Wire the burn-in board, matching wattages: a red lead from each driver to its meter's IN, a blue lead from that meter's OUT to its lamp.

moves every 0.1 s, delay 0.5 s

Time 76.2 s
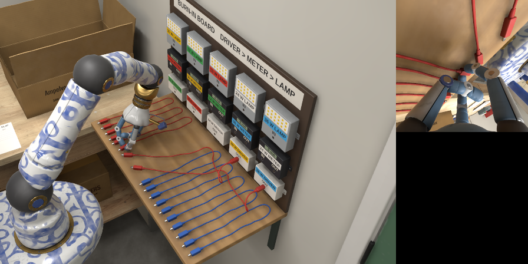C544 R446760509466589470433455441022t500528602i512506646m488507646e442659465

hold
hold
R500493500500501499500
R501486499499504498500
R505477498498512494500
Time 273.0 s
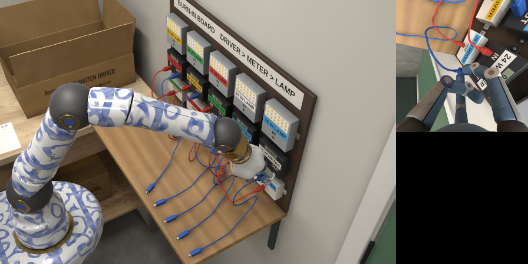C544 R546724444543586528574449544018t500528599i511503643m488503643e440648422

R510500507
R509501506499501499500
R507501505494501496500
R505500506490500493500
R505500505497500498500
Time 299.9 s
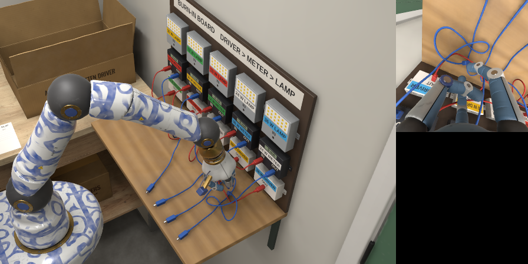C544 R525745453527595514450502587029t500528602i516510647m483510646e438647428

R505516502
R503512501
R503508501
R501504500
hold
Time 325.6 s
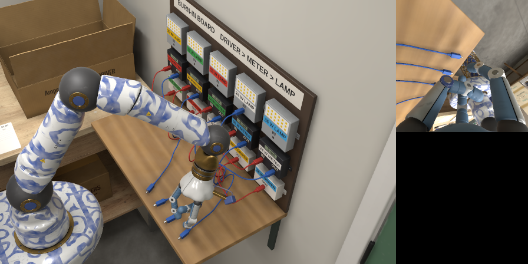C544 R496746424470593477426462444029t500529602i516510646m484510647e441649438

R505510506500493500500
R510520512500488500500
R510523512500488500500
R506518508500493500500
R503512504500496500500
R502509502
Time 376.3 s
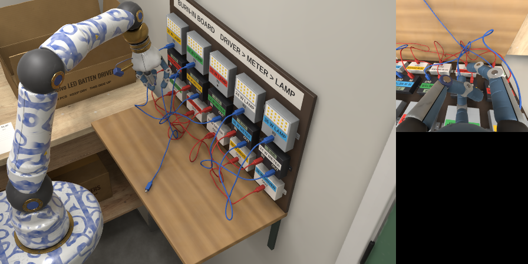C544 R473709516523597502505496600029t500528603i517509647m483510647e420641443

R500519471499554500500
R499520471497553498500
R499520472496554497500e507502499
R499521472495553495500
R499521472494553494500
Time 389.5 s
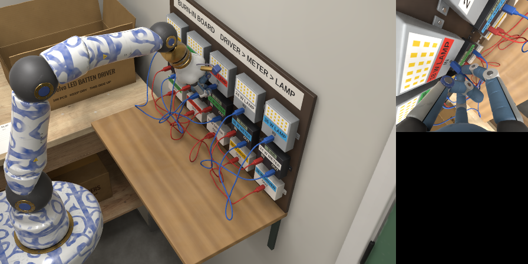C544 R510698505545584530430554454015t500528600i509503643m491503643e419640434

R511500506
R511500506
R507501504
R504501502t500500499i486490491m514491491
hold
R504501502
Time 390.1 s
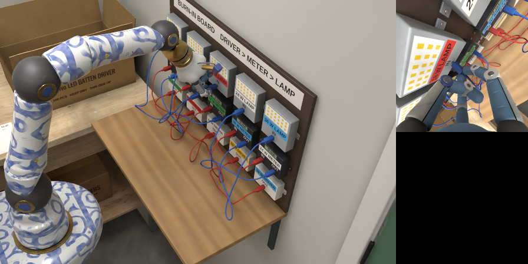C544 R511697505545584529429554455017t500527600i509506644m491506643e421640435

Rt500500501
R504500502
Rt500500502i501500498m498501498
Rt500501502i506504499m494504499
Rt500501502i507503499m494503499
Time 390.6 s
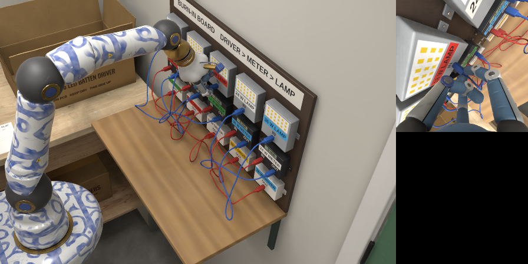C544 R512698506545584529429554455018t500527599i509507644m491507644e422641435

Ri507502499m493502499
Rt500499498i507503500m492503500
Ri502500502m497500502
Ri499498502m502498502
Ri497497502m504496502
Ri499498502m503498502
Rm500499502
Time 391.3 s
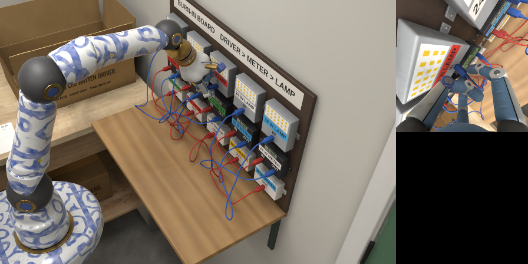C544 R513698507546584529429554455028t500528602i515511643m485511642e423641435

Rt500501501i500500501
Rt500501502
Rt500501502
R499499500t500500502
R496493498t500500501
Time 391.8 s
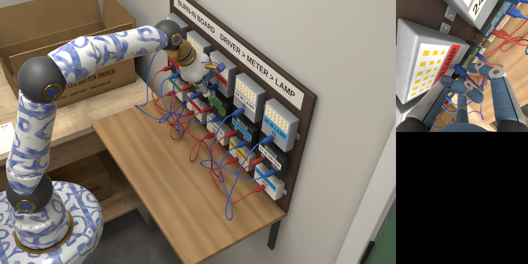C544 R513698507546584529429554455028t500527600i517510646m484510645e423641435

R491485494
R484478489
R478477486
R481484488e479496493
R488492492e489498493
R493496494e494499494
R492496496e494499494
R492496495e494499494
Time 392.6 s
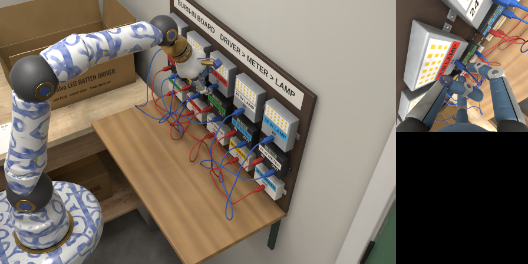C544 R510692504546584529429554455029t500528602i517510646m483510646e418639434

R493499495500500501500e498499491
R493500495e503500485
R490497494e506501477
R481493488e507503462
R472491483e508507450
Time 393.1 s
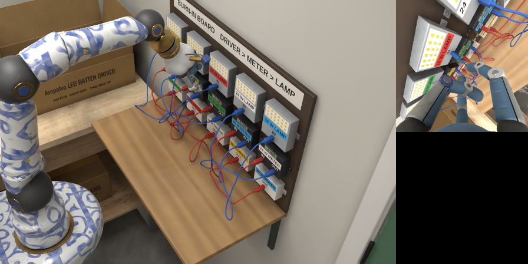C544 R502687500546584529429555455029t500528602i517510646m483510646e410638431

R467492479e509511446
R466494479e510514450
R472496483e507511464
R480497488
R489499495
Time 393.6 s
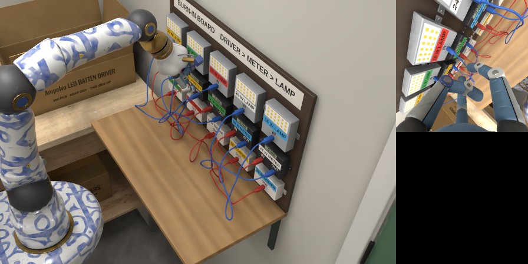C544 R497686497545584529429554455029t500528602i517510646m483510646e411638420

hold
R499501500
hold
Rt500497509i508504501m492505501
Rt500488523i509505501m491506501
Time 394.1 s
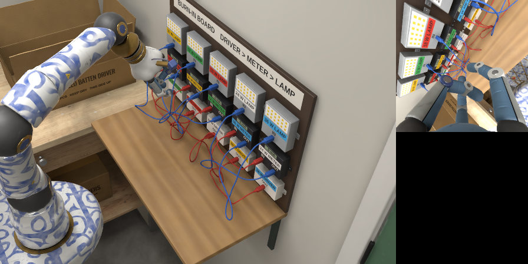C544 R483682487546584530429555455029t500528603i517510646m483510646e414644398

Rt500486522i510506501m490506501
Rt500486518i510506501m489506501
Rt500487511i511506501m489506501
Rt500487509i511506500m489506500
Rt500489505i510506499m490506499
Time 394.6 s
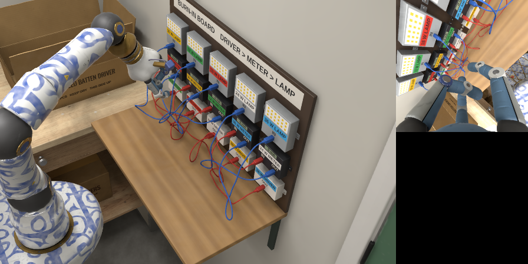C544 R481682486545584529429554455033t500527608i520512647m479512647e414644397

Rt500491502i510506499m490506499
Rt500491502i510506499m491505499
Rt500491502
Rt500491502
Rt500488504i501501500
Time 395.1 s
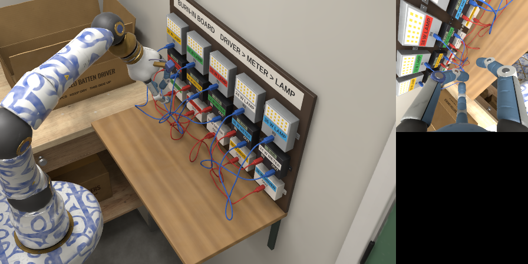C544 R481682486545584529429554455043t500504634i536521648m464521648e415644398

Rt500477510
Rt500475509
Rt500478505
Rt500482501
Rt500483499
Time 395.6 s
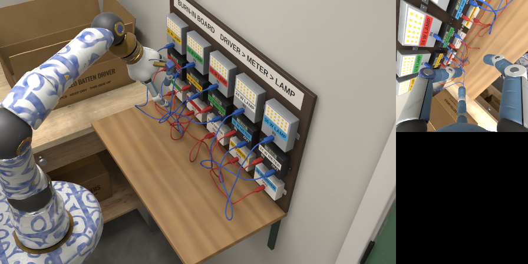C544 R481682486545584529429554455061t500492638i547527647m454527647e415644398

Rt500487499
hold
hold
hold
hold
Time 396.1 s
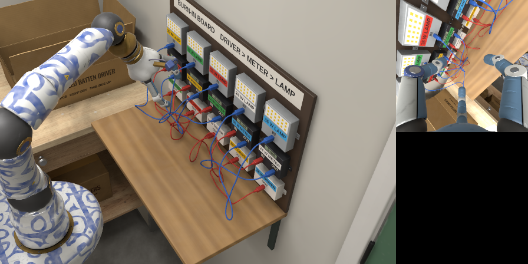C544 R481682486545584529429554455085t500456648i547527647m453527647e415644398

hold
hold
hold
hold
hold
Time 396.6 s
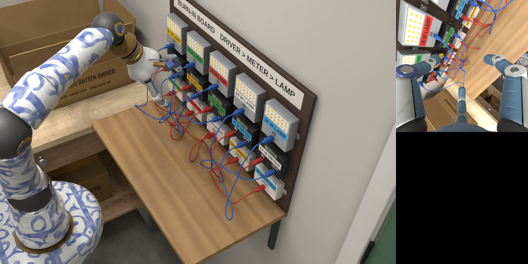C544 R481682486545584529429554455092t500446647i547527647m453527647e415644398

hold
hold
hold
hold
hold
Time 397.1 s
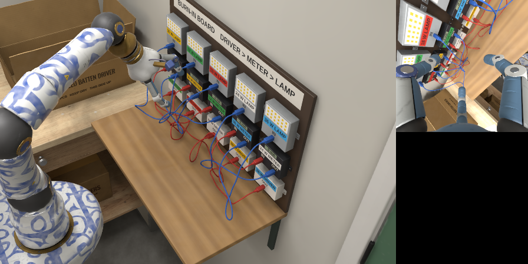C544 R481682486545584529429554455092t500446647i547527647m453527647e415644398

done
